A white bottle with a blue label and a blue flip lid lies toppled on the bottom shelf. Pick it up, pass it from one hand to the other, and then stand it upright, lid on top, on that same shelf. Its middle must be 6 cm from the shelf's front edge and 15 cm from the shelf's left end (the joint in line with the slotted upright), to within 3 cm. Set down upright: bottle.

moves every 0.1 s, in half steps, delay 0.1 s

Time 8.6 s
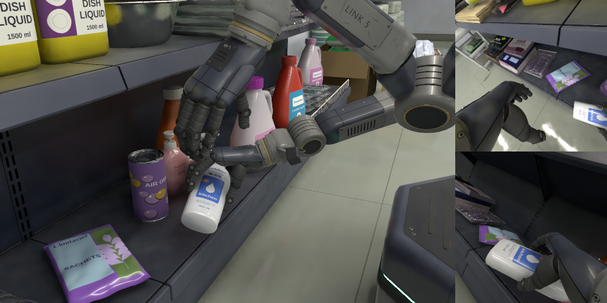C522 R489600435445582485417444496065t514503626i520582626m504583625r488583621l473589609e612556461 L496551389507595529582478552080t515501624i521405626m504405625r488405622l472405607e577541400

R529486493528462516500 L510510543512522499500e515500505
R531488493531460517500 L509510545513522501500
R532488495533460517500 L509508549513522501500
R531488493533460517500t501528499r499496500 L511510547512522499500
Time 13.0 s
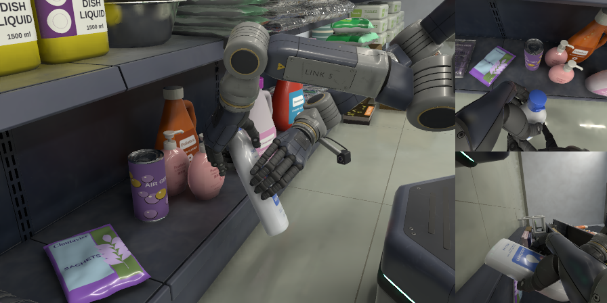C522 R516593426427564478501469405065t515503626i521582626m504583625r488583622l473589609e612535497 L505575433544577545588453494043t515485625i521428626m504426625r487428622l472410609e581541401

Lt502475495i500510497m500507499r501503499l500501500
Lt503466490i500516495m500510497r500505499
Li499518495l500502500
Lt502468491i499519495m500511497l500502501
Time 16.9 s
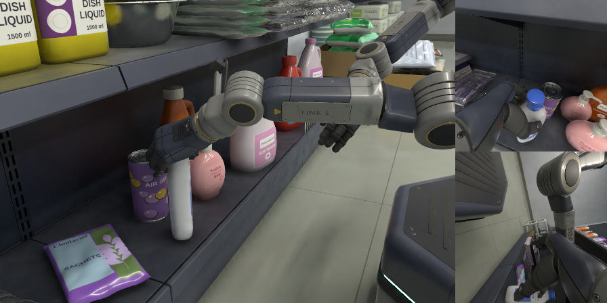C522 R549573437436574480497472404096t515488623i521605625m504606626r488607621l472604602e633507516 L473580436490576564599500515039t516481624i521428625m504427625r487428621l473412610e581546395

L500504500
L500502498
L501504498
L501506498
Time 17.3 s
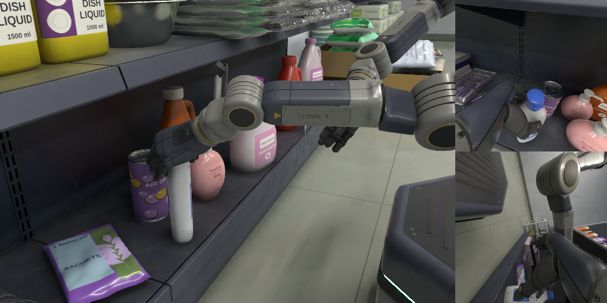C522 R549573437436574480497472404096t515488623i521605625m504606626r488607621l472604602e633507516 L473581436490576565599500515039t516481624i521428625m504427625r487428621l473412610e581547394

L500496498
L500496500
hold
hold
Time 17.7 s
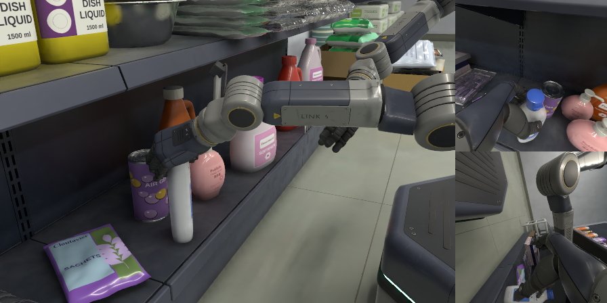C522 R549573437436574480497472404096t515488623i521605625m504606626r488607621l472604602e633507516 L473581436490576564599500515039t516481624i521428625m504427625r487428621l473412610e581547394

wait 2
L501496498t500474493i500515496m500509497
Lt500490498i500506499m500503499r500501500
Lt500501500i500499500m500499500r500499500
L501494498t500501500i500498500m500498500r500498500l500498499
L503490493t501502500i500497500m500497500r500497500l500496499
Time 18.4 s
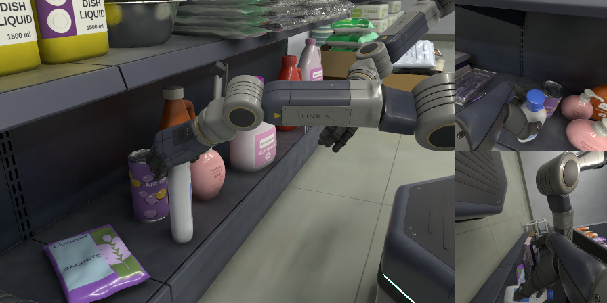C522 R549573437436574480497472404096t515488623i521605625m504606626r488607621l472604602e633507516 L473581436490576564599500515042t516484624i521427625m504426625r487427622l473412610e581547394

L503488487t501503500i500496500m500496500r500496500l500495498
L505480478t500509500i500490500m500490500r500492500l499488495
L511470467t499516500i500482500m500483500r500484501l499486494
L520462454t499515500i500483500m500484500r500483500
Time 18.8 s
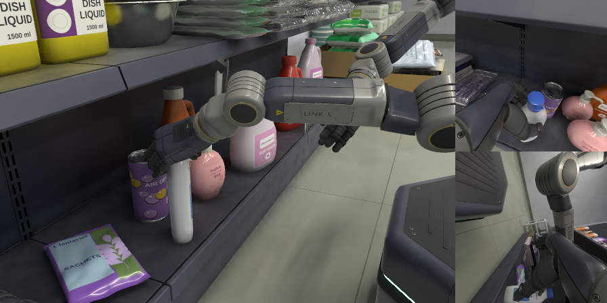C522 R549573437436574480497472404096t515488623i521605625m504606626r488607621l472604602e633507516 L473578434490576564599500515051t516487624i521421625m504420626r487422622l473409608e582547394

L527458447r500487499
L535460440l500497498
L541468439r500497500l500499500
L543478445l500501501
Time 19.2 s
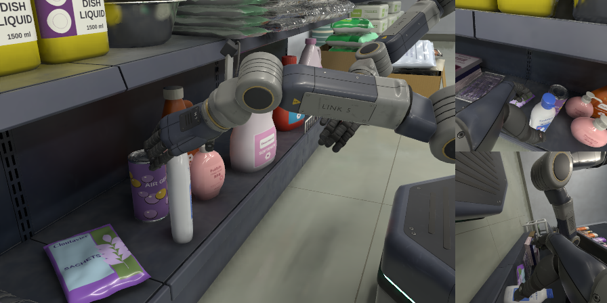C522 R549573437436574480497472404096t515488623i521605625m504606626r488607621l472604602e633507516 L480569421490576564599500516083t515502624i521405625m504405626r487404621l472398603e587552387

L540486454l500502501e527518465
L531492466l500504502e521512475
L520496479500502500500l500504502
L508498490
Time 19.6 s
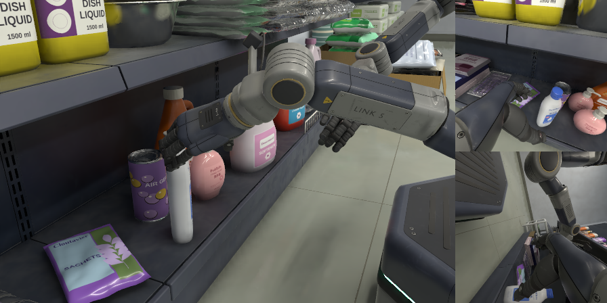C522 R549573437436574480497472404096t515488623i521605625m504606626r488607621l472604602e633507516 L487566413490576564599500515083t515503624i521405625m504405626r487403622l473401605e592555381

hold
hold
hold
hold
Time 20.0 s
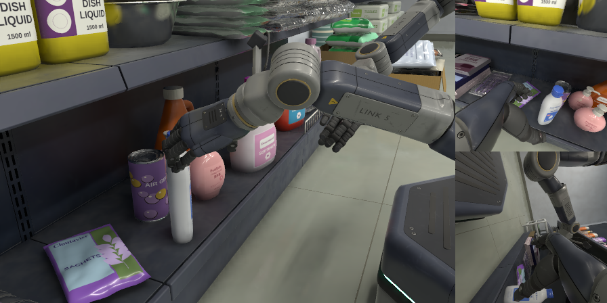C522 R549573437436574480497472404096t515488623i521605625m504606626r488607621l472604602e633507516 L488566411490576564599500515083t515503624i521405625m504405626r487403622l473404607e592556380

hold
hold
hold
hold
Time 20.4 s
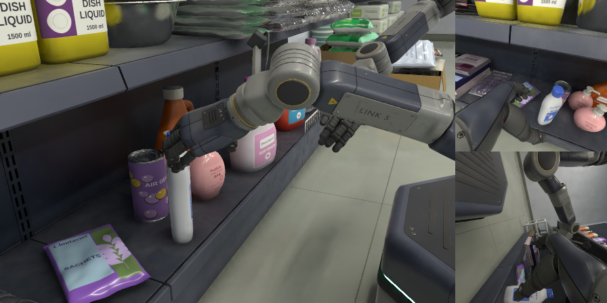C522 R549573437436574480497472404096t515488623i521605625m504606626r488607621l472604602e633507516 L488566411490576564599500515083t515503624i521405625m504405626r487403622l473404607e592555380

hold
hold
hold
hold
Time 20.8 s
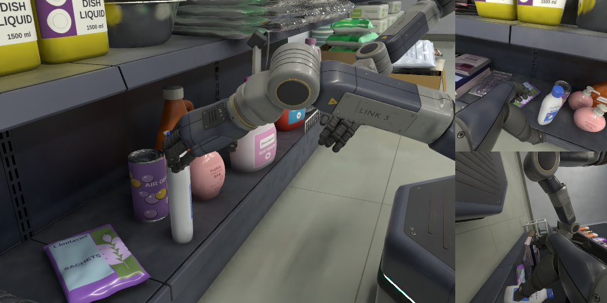C522 R549573437436574480497472404096t515488623i521605625m504606626r488607621l472604602e633507516 L488566411490576564599500515083t515503624i521405625m504405626r487403622l473404607e592555380

done
